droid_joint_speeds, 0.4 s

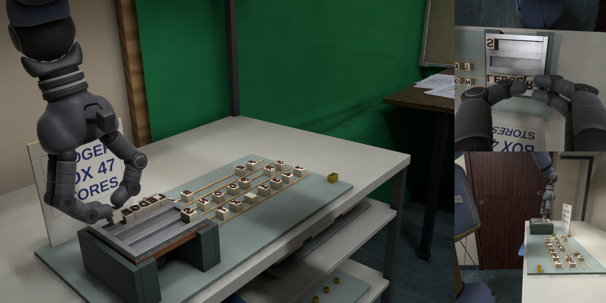R joints 125 1 -119 94 -69 42 80, 685 115 115, -16 -13 -98, -14 98 -11, 9, tips 0 -17 158, 15 15 160, -15 14 160. Torso joints 556. Base. Camera 125 316 421, 74 -56 -37, -62 -79 -5

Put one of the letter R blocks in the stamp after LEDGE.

[-0.03, 0.03, 0.00, -0.01, 0.02, 0.01, -0.01, 1.00, 0.000, 0.000, 0.000, 0.000, 0.000, 0.000, 0.000, 0.000, 0.000, 0.000, 0.000, 0.000, 0.000]
